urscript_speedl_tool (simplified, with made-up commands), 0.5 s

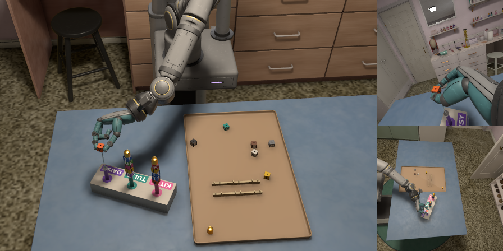R -220 842 751, -27 45 -85, -95 0 30, 4, tips 13 27 104, 13 51 105, 6 37 55. Base. Camera 1852, 0 71 70, 100 0 0

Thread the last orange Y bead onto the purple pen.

speedl(in_tool([-0.107, -0.001, 0.054, 0.00, 0.00, 0.00]), a=5)
rq_move(255)
set_thumb([0.000, 0.000, 0.000])
set_index([0.000, 0.000, 0.000])
set_middle([0.000, 0.000, 0.000])
set_base([0.000, 0.000, 0.000])
